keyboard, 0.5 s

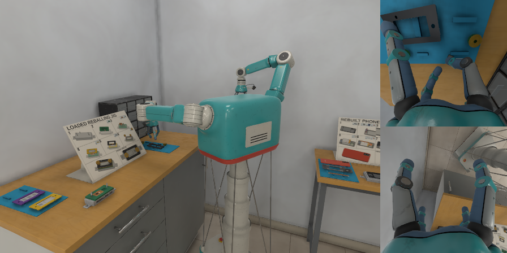R 358 274 1662, 0 100 0, -82 0 -58, 126, tips 0 -73 123, 72 0 123, 0 72 123, -72 0 123. L -265 480 1542, 0 100 -2, -94 0 -33, 14, tips 0 14 123, 92 0 112, 0 -14 123, -96 0 109. Base. Camera 536, 0 26 97, 100 2 0

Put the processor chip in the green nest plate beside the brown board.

L> a5 f8 w15
